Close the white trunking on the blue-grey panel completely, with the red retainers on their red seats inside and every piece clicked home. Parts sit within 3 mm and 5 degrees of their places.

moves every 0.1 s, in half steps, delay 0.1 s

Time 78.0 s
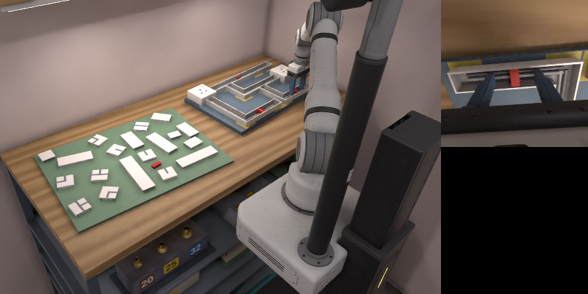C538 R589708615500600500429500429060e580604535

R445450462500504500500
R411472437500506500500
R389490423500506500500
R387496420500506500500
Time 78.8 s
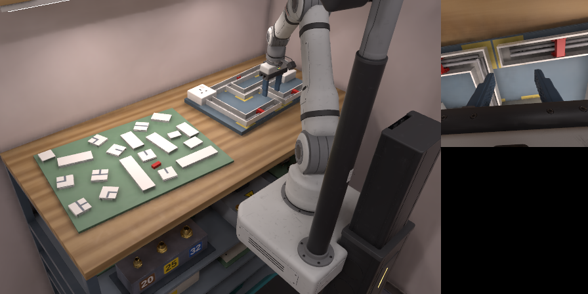C538 R556699592500600501424500435060e564585518

R387498420500506500500
R388498421500506500500
R388500421498508501500
R388500421498508501500
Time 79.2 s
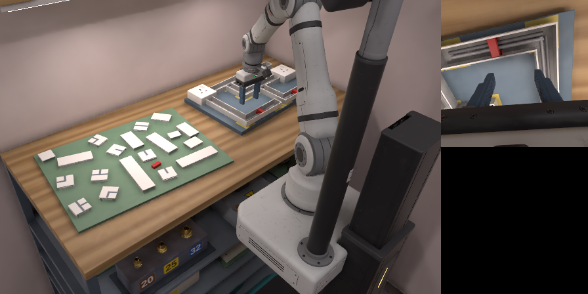C538 R533699576500600501421501439060e554580508

R388500421498508501500
R388498421500506500500
R388500421500506500500
R387500422498508501500
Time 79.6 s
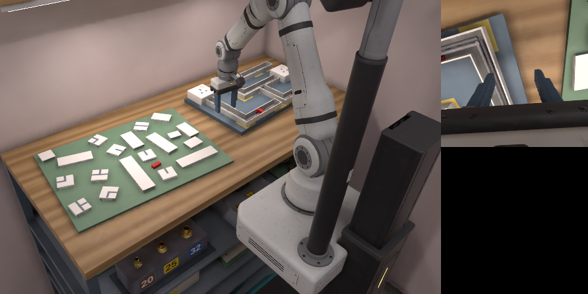C538 R510699560500600501418501443060e544578501

R387500422498508501500
R387500422498506501500
R387500422500506500500
R387500422498508501500
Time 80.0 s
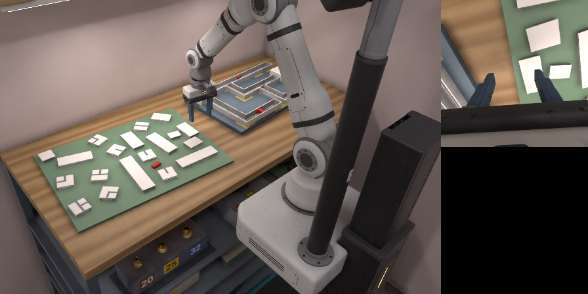C538 R487699544501600500415501447060e534578494

R387500422499508503500
R388500421499508503500
R388500421500506500500
R387500422500506500500
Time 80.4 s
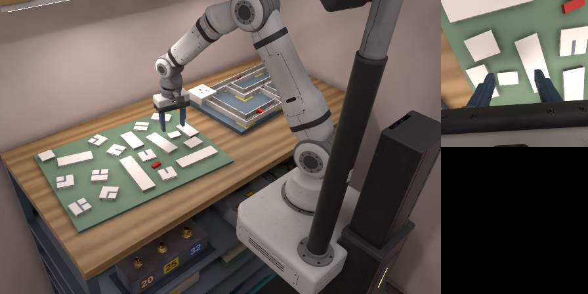C538 R464699528500600500412500452060e523581487

R387500422498508501500
R387500422498508501500
R387500422498506501500
R387500422501506502500
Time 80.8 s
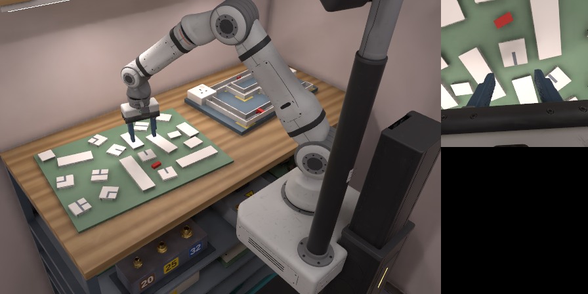C538 R441699512501600500410501457060e510588481

R388500421501508502500
R388500421499508503500
R387502422498506501500
R389502423498506501500
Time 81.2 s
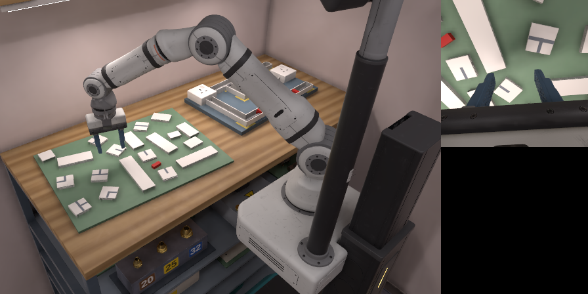C538 R418699496500600500408500462060e497598474

R394504427500506500500
R403508433501506502500
R422514446501506502500
R444516461498504501500
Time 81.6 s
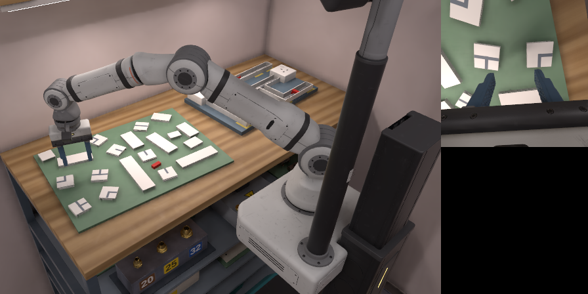C538 R396700481501600500406501466060e484615467

R471510479498502501500
hold
hold
hold
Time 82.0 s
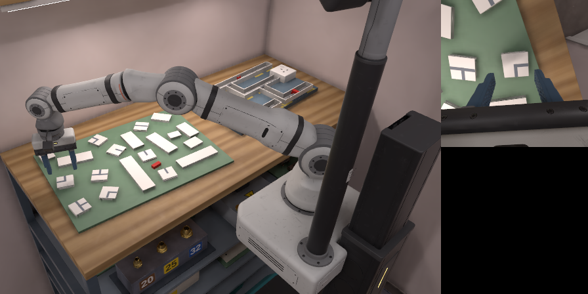C538 R389702475500600500405500468060e479626464

hold
hold
R499520498
R499540496
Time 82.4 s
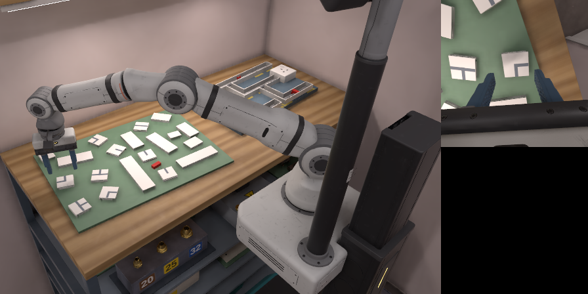C538 R389702475500600500405500468060e479625464

R498554494
R499548496
R500536500
R500522500
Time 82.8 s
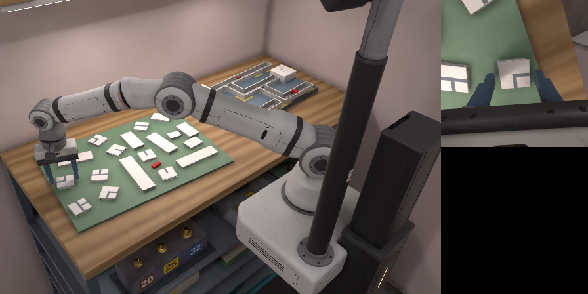C538 R388712475500600500405500468060e478629464

R500512500
hold
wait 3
R500498500500500500478
hold
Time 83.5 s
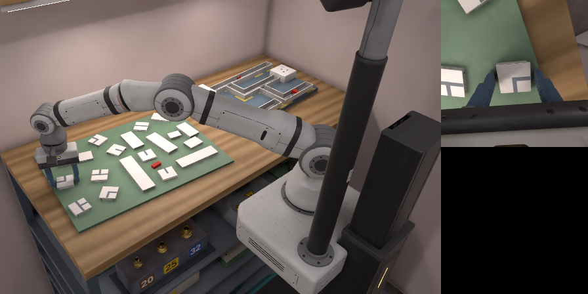C538 R388714475500600500405500467060e477631464

hold
hold
hold
hold
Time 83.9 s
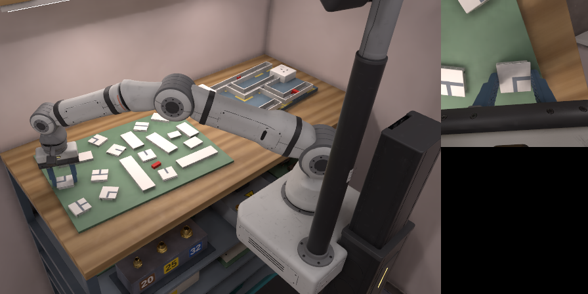C538 R388714475500600500405500467048e477631464

R503494501
R503468501500502500500
R509438506500506500500
R540424523500512500500
R576430545500520500500
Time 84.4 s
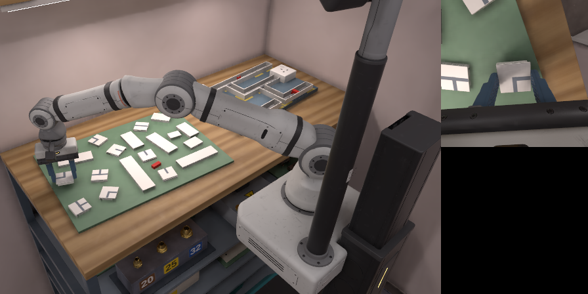C538 R389708475500600500405500469048e478627464

R602454561500524500500
R613478566500526500500
R617496568501526497500
R618498570501526497500
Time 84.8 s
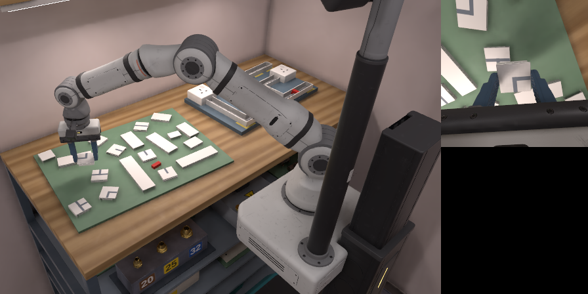C538 R407699486499600500401499484048e492604469

R618498570502524499500
R617500568500526500500
R618500570499526498500
R618498570499526498500
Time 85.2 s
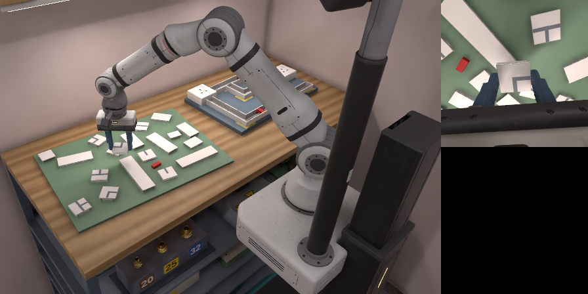C538 R431699500499600500400499502048e506590475

R616498571502524499500
R617498568502524499500
R617500568501524497500
R615500569499526498500
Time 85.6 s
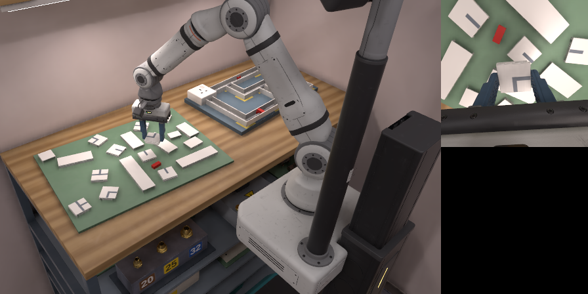C538 R455698514499600500402499520048e519581481

R616500571502526499500
R618498570502526499500
R617498568502524499500
R615500569499524498500
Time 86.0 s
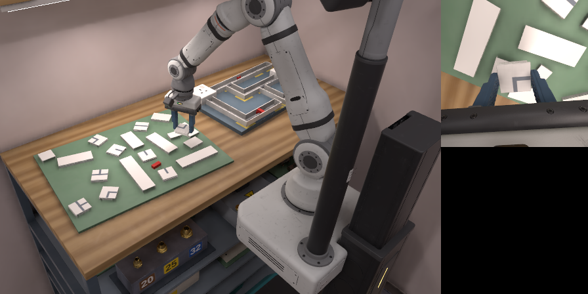C538 R479699528499600500407499537048e532576486

R616500571500526500500
R616500571502526499500
R616498571502524499500
R613500570501524497500
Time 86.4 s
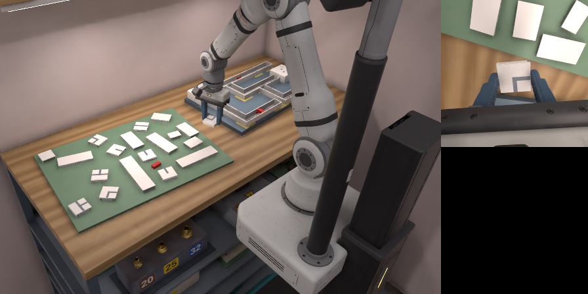C538 R503699542499600500416499554048e543574491

R606504566501524497500
R595508558501520497500
R575512546502516499500
R554514533502512499500
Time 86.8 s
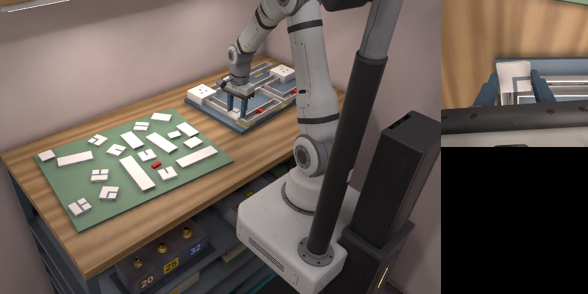C538 R525699555500600500425500566048e552574497

R531510520
R514506510500502500500
R503502505500502500500
hold
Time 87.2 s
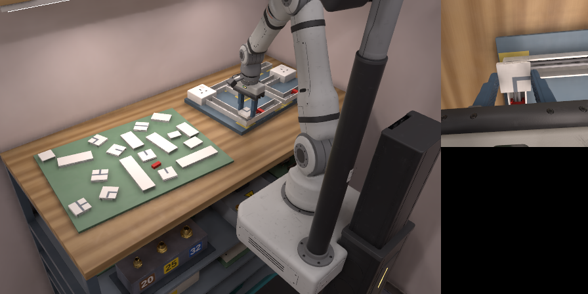C538 R533701560500600500429500571048e554575500

hold
hold
R499512498
R499524498
R499532498
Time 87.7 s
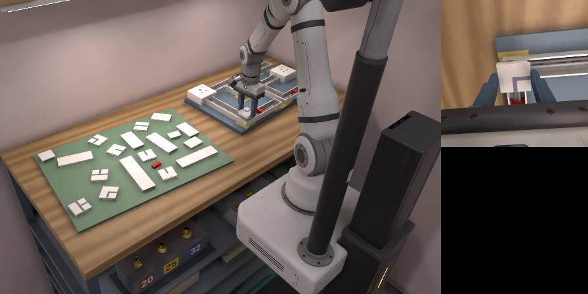C538 R533702560500600500430500571048e554575501

R500530500
R500530500
R500526500
R500524500
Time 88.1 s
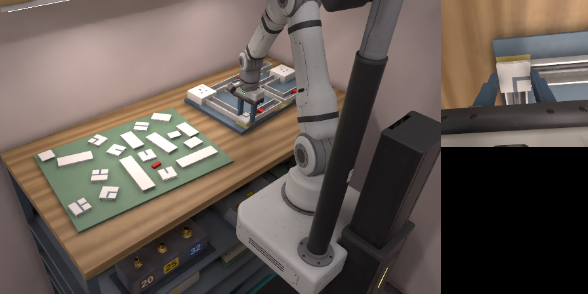C538 R532708560500600500430500571048e553578504

R500522500
R500510500
R500496500
R500494500
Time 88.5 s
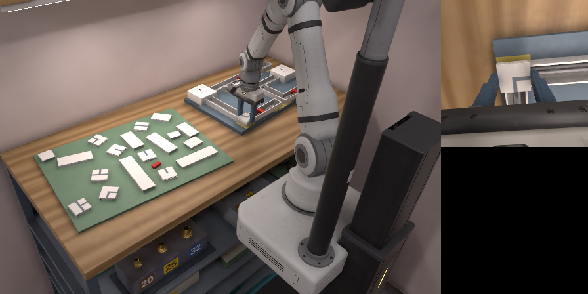C538 R532708560500600500430500571048e553578504

R500492500
hold
hold
R500492500500500500512
hold
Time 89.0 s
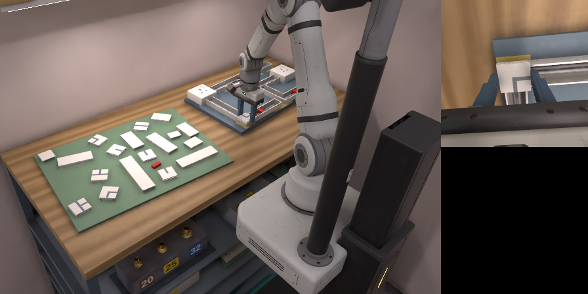C538 R532708560500600500430500571048e553578504

hold
hold
R495490496
R486466490
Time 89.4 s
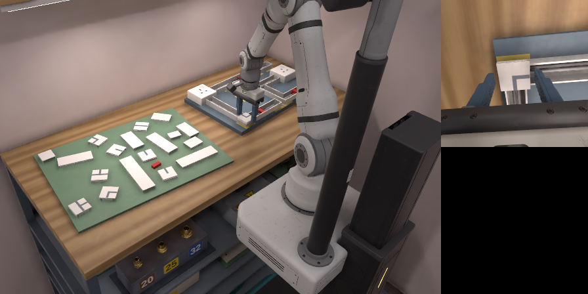C538 R532706560500600500430500571060e553577503

R459456475500502500500
R422466454500506500500
R398486439499508498500
R389496433499508498500
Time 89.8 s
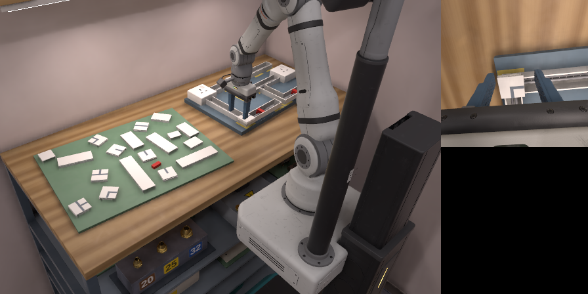C538 R521699553500600501432500573060e551574497

R389500433498508501500
R386500432499510503500
R386500432500510500500
R386500432500510500500
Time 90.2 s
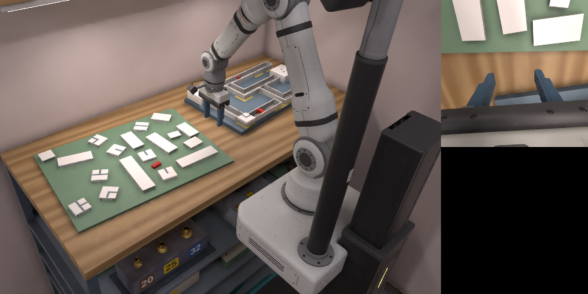C538 R498699540500600500436500577060e542574491

R386502432498508501500
R389502433499508503500
R389502433499508503500
R386500432500510500500
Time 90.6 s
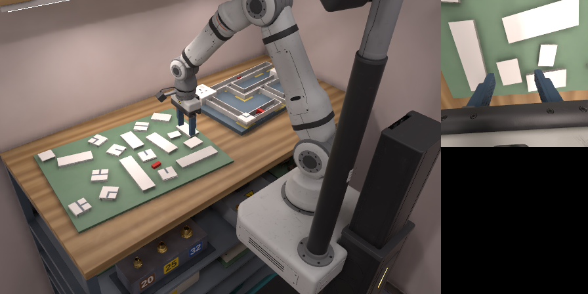C538 R476699526500600500441500581060e531577486

R390504435500508500500
R395508438498508501500
R413512448499508503500
R434514460
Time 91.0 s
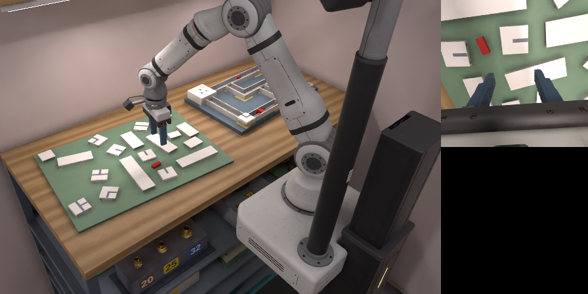C538 R454700513500600500446500584060e519582481

R459512475
R480506489498502501500
hold
hold
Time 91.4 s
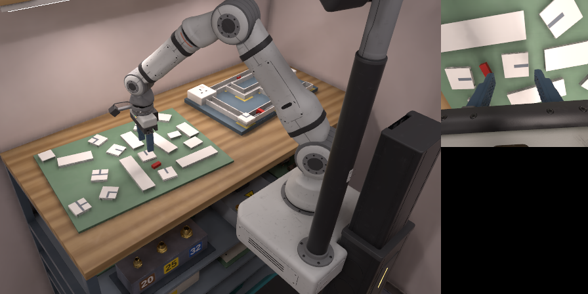C538 R446702509500600500448500585060e513585479

R498520501
R498542501
R499554503
R499548503
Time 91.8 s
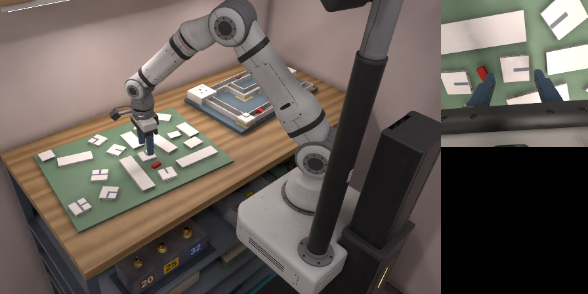C538 R446708509500600500448500585060e511587480

R500536500
R500522500
R502510499
hold
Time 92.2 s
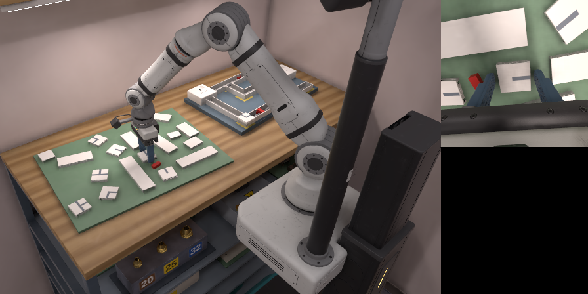C538 R446714509500600500448500585060e507591482

R500500500
hold
R500500500500500500478
hold
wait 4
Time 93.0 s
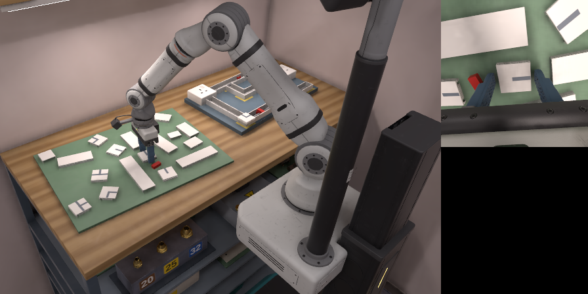C538 R446714509500600500448500585060e507591482

hold
hold
hold
hold
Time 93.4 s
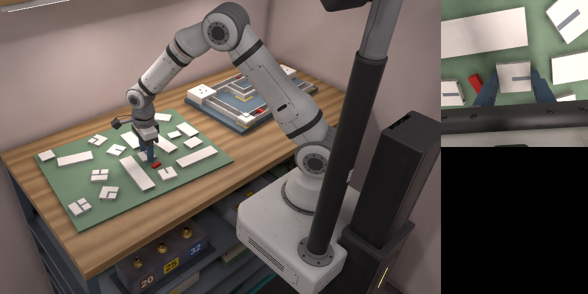C538 R446714509500600500448500585048e507591482

R500494500
R501468502500496500500
R509438506500492500500
R539424529500482500500
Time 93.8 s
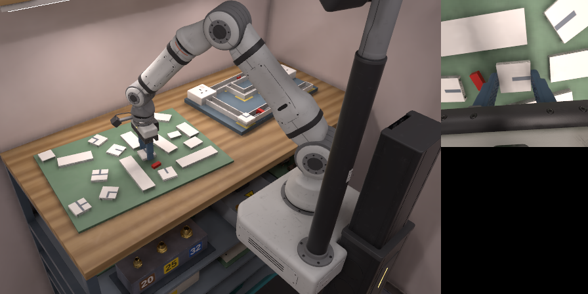C538 R446710509500600500446500584048e508590482

R570430554500472500500
R594456574500468500500
R604482582500466500500
R608498584501464497500
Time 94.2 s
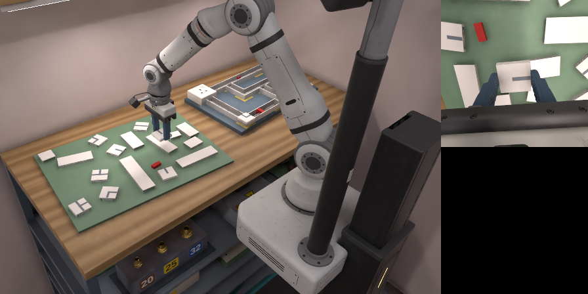C538 R461699520499600500432500573048e520581483

R611500584501464497500
R610500583502466499500
R610500583500466500500
R609500585500464500500
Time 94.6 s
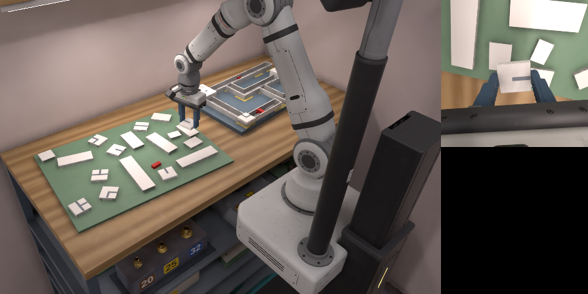C538 R483699537499600500416500554048e532578490

R609500585500464500500
R608500584502466499500
R608500584502466499500
R609500585502464499500
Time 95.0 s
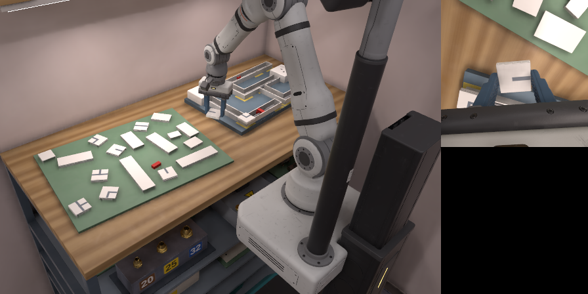C538 R505699554499600500405499531048e542577497

R609502585502464499500
R609502585502466499500
R607500586502466499500
R609500585499464498500
